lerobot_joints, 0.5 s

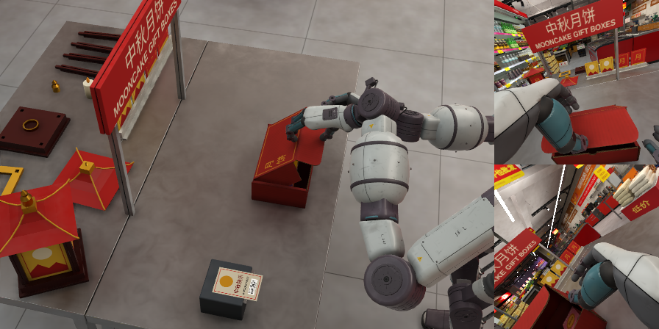R joints 2 19 -14 126 -51 -36 147, 597 -194 927, 87 47 -11, 48 -88 3, 20, tips 22 36 154, 30 77 155, 6 77 155. L joints 66 30 -61 129 11 -95 86, 627 -25 1000, 25 -25 -93, -95 -23 -19, 64, tips 21 -16 153, 30 -100 155, 6 -100 155. Torso joints 498. Base. Camera 538 1250 2246, 14 -66 -74, -98 -21 0
{"right_j1.pos": 1.8, "right_j2.pos": 19.4, "right_j3.pos": -14.0, "right_j4.pos": 126.3, "right_j5.pos": -50.8, "right_j6.pos": -35.5, "right_j7.pos": 146.9, "right_grip.pos": 17, "right_thumb_x.pos": 21.9, "right_thumb_y.pos": 36.3, "right_thumb_z.pos": 153.5, "right_index_x.pos": 30.2, "right_index_y.pos": 77.0, "right_index_z.pos": 154.8, "right_middle_x.pos": 5.7, "right_middle_y.pos": 76.7, "right_middle_z.pos": 154.6, "left_j1.pos": 65.6, "left_j2.pos": 30.4, "left_j3.pos": -61.0, "left_j4.pos": 128.5, "left_j5.pos": 10.7, "left_j6.pos": -95.3, "left_j7.pos": 86.1, "left_grip.pos": 53, "left_thumb_x.pos": 21.3, "left_thumb_y.pos": -15.9, "left_thumb_z.pos": 153.0, "left_index_x.pos": 30.0, "left_index_y.pos": -99.8, "left_index_z.pos": 154.8, "left_middle_x.pos": 5.8, "left_middle_y.pos": -100.1, "left_middle_z.pos": 154.8, "t1.pos": 498.5, "forward.pos": 0.0, "left.pos": 0.0, "turn_left.pos": 0.0}

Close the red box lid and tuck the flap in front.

{"right_j1.pos": 10.1, "right_j2.pos": 40.6, "right_j3.pos": -12.4, "right_j4.pos": 127.8, "right_j5.pos": -10.2, "right_j6.pos": -38.0, "right_j7.pos": 121.0, "right_grip.pos": 17, "right_thumb_x.pos": 21.4, "right_thumb_y.pos": 37.5, "right_thumb_z.pos": 153.5, "right_index_x.pos": 30.2, "right_index_y.pos": 77.9, "right_index_z.pos": 155.0, "right_middle_x.pos": 5.7, "right_middle_y.pos": 78.1, "right_middle_z.pos": 154.7, "left_j1.pos": 73.5, "left_j2.pos": 26.0, "left_j3.pos": -63.6, "left_j4.pos": 121.9, "left_j5.pos": 23.3, "left_j6.pos": -101.7, "left_j7.pos": 72.5, "left_grip.pos": 54, "left_thumb_x.pos": 21.3, "left_thumb_y.pos": -15.8, "left_thumb_z.pos": 152.8, "left_index_x.pos": 29.9, "left_index_y.pos": -99.3, "left_index_z.pos": 154.8, "left_middle_x.pos": 5.9, "left_middle_y.pos": -99.5, "left_middle_z.pos": 154.7, "t1.pos": 498.3, "forward.pos": 0.2, "left.pos": 0.1, "turn_left.pos": 0.0}
